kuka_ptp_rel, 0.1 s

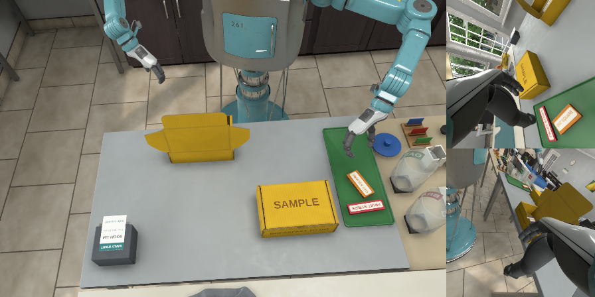R joints 110 107 -119 128 107 -54 -48, 289 -348 924, -8 5 -100, 50 87 0, 69, tips 15 5 125, 21 89 125, 4 89 125. L joints 73 80 -71 99 93 -42 -46, 528 423 976, 33 22 -92, -60 80 -2, 58, tips 15 -10 125, 22 -83 126, 4 -83 125. Torso joints 306. Base. Camera 1199 184 1950, -51 -16 -84, -22 98 -5

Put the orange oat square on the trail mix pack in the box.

R: PTP_REL {A1 0.00, A2 0.07, A3 0.01, A4 0.01, A5 0.02, A6 -0.02, A7 -0.06}
R: GRIP(69.6)
L: PTP_REL {A1 -0.14, A2 -0.55, A3 0.46, A4 -2.66, A5 1.47, A6 -0.41, A7 -2.15}
L: GRIP(58.6)
